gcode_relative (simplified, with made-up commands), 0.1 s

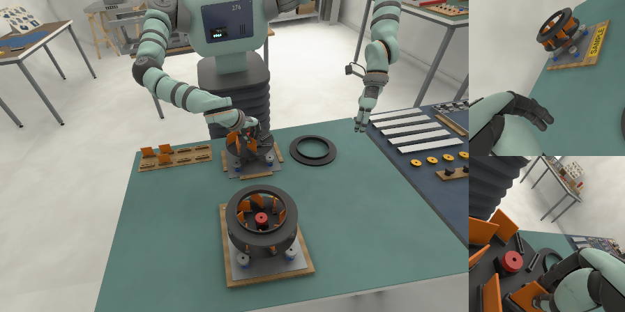R 475 -1 135, -4 6 -100, -47 88 7, 0, tips 12 35 105, 20 44 106, 5 46 105. L 530 331 173, 0 0 -100, -87 50 0, 46, tips 13 -10 104, 20 -68 105, 6 -69 105. Base. Camera 1099 -88 644, -74 3 -67, 13 99 -10

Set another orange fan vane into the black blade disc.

T1 G91 G1 X0.3 Y-0.4 Z-4.1 A0.4 B0.1 C-0.3 S0.0
T2 G91 G1 X0.0 Y0.0 Z0.0 A0.0 B0.0 C0.0 S46.2
